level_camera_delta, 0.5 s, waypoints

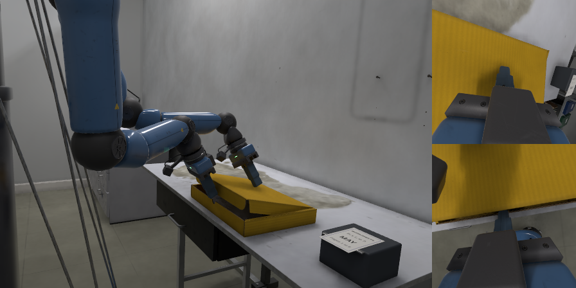R 0 296 934, 42 88 22, 46 0 -89, 0. L 148 284 1028, 50 84 -19, 42 -43 -80, 0. Base. Camera 1087, 1 15 99, 100 -4 0

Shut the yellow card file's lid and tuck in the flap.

R492509496500500500500 L497514500499500501501 B500500500
